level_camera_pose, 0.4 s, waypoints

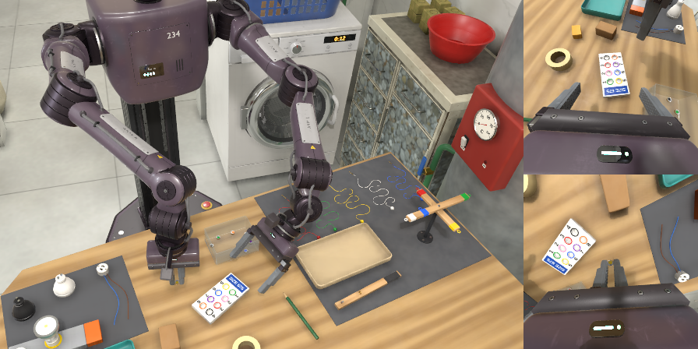R -148 977 652, 0 100 0, -99 0 -11, 10. L 20 984 685, -61 67 -43, -58 0 81, 110. Camera 1850, 4 70 72, 100 -5 0
R463744413500600500401500489010 L505746421439567457442500581110

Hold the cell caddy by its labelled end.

R463744413500600500401500489007 L505747421440567457441500581110
